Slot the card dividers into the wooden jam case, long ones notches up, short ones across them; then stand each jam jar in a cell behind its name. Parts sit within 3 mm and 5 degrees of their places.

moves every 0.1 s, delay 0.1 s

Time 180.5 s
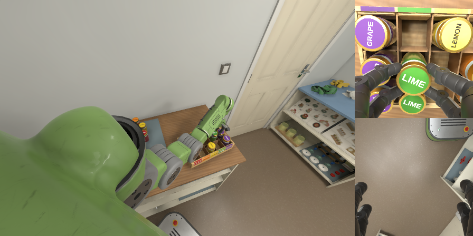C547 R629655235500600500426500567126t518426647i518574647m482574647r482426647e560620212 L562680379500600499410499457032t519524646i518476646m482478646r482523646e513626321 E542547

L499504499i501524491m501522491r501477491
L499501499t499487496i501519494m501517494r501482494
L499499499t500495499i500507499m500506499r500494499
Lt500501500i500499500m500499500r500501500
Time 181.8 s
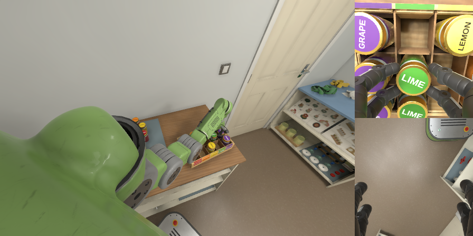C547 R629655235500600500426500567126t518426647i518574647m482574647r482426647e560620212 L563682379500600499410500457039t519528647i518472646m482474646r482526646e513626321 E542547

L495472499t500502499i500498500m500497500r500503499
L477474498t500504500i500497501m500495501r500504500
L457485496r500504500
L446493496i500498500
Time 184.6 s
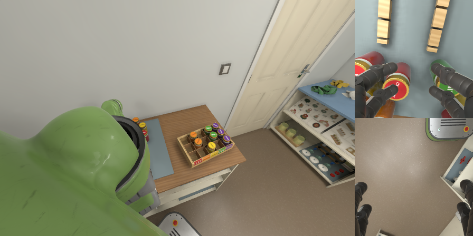C547 R629655235500600500426500567126t518426647i518574647m482574647r482426647e561620213 L416676370501600500410501457047t519531647i518469647m482469647r482531646e452633307 E542547

L465500496
L481499497
hold
hold
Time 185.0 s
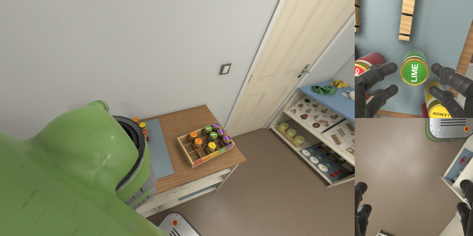C547 R630655235500600500426500567126t518426647i518574647m482574647r482426647e562620213 L404676369501600500410501457047t519531647i518469647m482469647r482531646e448631309 E542547

hold
hold
hold
L501499499
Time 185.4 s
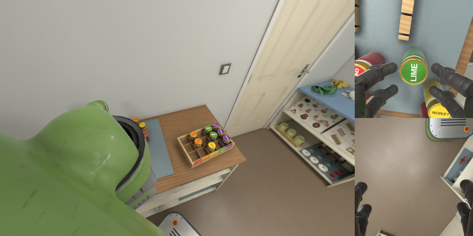C547 R629655235500600500426500567126t518426647i518574647m482574647r482426647e561620213 L403676369500600500410500457047t519531647i518469647m482469647r482531646e448631309 E542547

hold
Le504484496
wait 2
L500506499
L500513499t499497500i500503500m500503500r500498500
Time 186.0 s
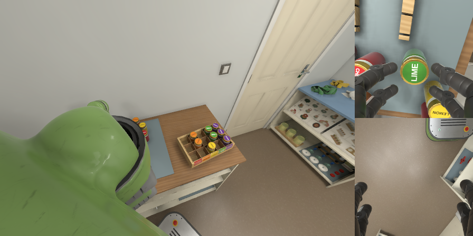C547 R629655235500600500426500567126t518426647i518574647m482574647r482426647e562620213 L404676369500600500410500457047t519531647i518469647m482469647r482531646e448632309 E542547

L500515499t499495500i500505500m500505500r500496500
L500514499t500495500i500505500m500505500
L500509499t500495500i500505500m500505500r500496500
L501503499t500499500i500505500m500505500r500496500
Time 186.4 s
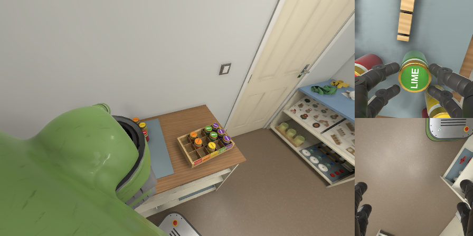C547 R630655235500600500426500567126t518426647i518574647m482574647r482426647e562620213 L404683369500600500410500457037t518527647i518474647m482473647r482528646e449634308 E542547

L501501498t500501500i500501500m500505500r500496501
Lt500499500m500501500r500500501
Lt500491497i500509497m500509497r500491497
L500500499t500484495i500519493m500518493r500481493
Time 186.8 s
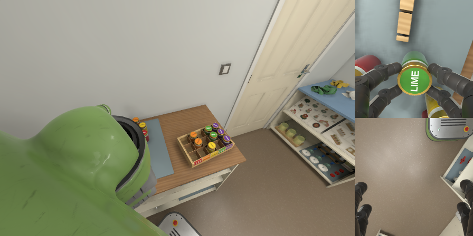C547 R629655235500600500426500567126t518426647i518574647m482574647r482426647e561620213 L404683369500600500410500457036t518527647i518475647m482476647r482527647e449634308 E542547

L500499499t500481493i500525490m500525490r500475490
L500495499t500487497i500517495m500516495r500484495
L501483499
L504469499t499487496i500518494m500517494r500483495
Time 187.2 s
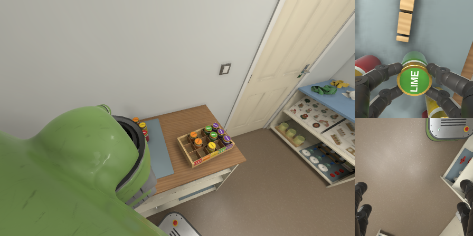C547 R630655235500600500426500567126t518426647i518574647m482574647r482426647e562620213 L404682369500600500410500457032t519524646i518477646m482478646r482524646e449634308 E542547

L513457498t499485495i500521493m500520493r500481494
L524453498t499484494i500523491m500522491r500478492
L536459498t499483494i500525491m500523491r500477492
L545468498
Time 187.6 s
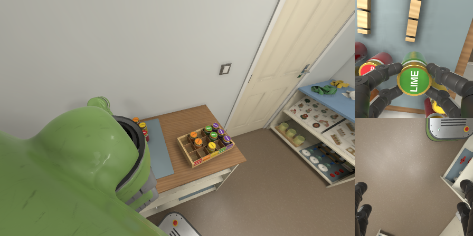C547 R630655235500600500426500567126t518426647i518574647m482574647r482426647e562620213 L411665369500600501410500457031t519524646i518477646m482478646r482524646e453627307 E542547

L551479498i500524491
L554486498
L555492498
L555496498
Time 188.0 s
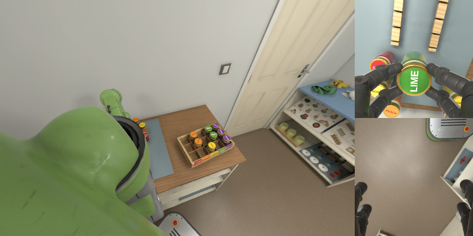C547 R629655235500600500426500567126t518426647i518574647m482574647r482426647e561620213 L433657369499600501410500457031t519524646i518477646m482478646r482524646e463623302 E542547

L556498497
L556498497
L556498498
Re500501500 L556499498e515493491
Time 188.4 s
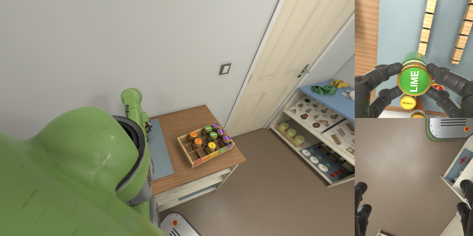C547 R629655235500600500426500567126t518426647i518574647m482574647r482426647e561620213 L456657368499600500410500457031t519524646i518477646m482478646r482524646e470623297 E542547

L556499497e514496495
L556499497
L556499498
L555498498
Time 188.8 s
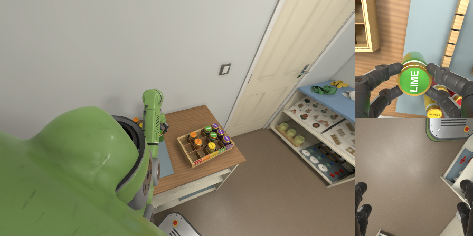C547 R629656235500600500426500567126t518426647i518574647m482574647r482426647e561621213 L480658368499600500410499457031t519524646i518477646m482478646r482524646e476623296 E542547

L555498498
L556499498
L556499498
L555498497
